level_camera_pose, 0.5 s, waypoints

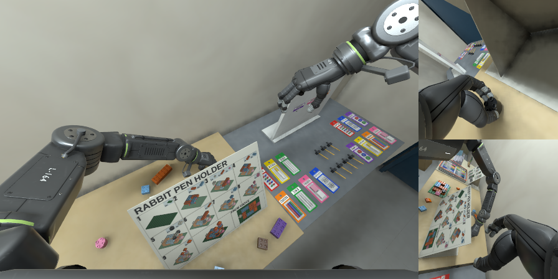R 218 279 319, 0 100 0, -100 0 6, 51, tips 13 8 105, 20 71 105, 6 71 105, -8 34 55, -18 33 50. L -6 669 353, 0 100 1, -98 0 -22, 25, tips 12 -21 104, 20 -58 105, 6 -59 105, -8 -34 48, -18 -34 44. Base. Head 0 52. Camera 702, 0 79 62, 100 0 0
R554570330500600500400500506051t500500500i500500500m500500500r500500500l500500500 L499667338500600501402500478025t500500500i500500500m500500500r500500500l500500500 B500500500 E500500

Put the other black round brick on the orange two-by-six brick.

R554570330500600500400500506052i501501500l501500499 L499660338500600500402500478009t502481494i499509498m499509497r499499499l500500499 E501501
